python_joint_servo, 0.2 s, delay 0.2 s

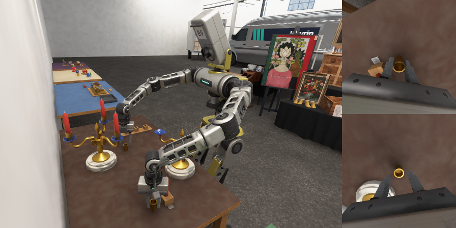R joints 78 13 -102 49 -89 72 -38, 566 -117 829, 0 0 -100, -97 25 0, 48. L joints 76 41 -104 55 95 -65 -100, 538 357 800, 0 0 -100, 91 -42 0, 28. Torso joints 438. Base. Camera 703 873 1418, -37 -85 -38, -92 39 4
right.servo_j([1.367, 0.222, -1.777, 0.861, -1.559, 1.255, -0.659])
right.gripper.move(0.048)
left.servo_j([1.330, 0.715, -1.819, 0.962, 1.656, -1.132, -1.750])
left.gripper.move(0.028)
torso.move(0.438)
base.move(0.000, 0.000, 0.000)

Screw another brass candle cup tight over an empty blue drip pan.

left.servo_j([1.503, 0.824, -1.836, 1.176, 1.653, -1.263, -1.430])
left.gripper.move(0.020)
